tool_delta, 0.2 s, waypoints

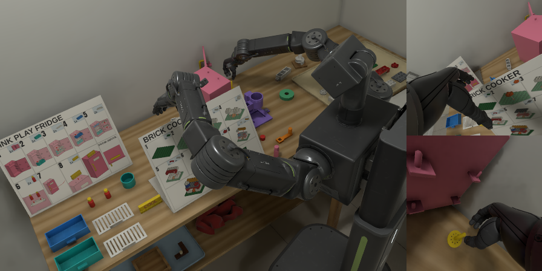R 10 1092 1467, 0 100 -1, -54 1 84, 24, tips 13 21 105, 20 58 105, 5 57 105, -9 34 55, -18 32 50. L -182 839 943, 0 100 0, 74 0 -68, 81, tips 13 10 103, 18 -89 104, 3 -90 105, -11 -90 102, -24 -88 86. Base. Camera 1178, -7 70 71, 99 10 0

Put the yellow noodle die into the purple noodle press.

R500502508499500500501t500500500i500500500r500500500l500501500 L500500500
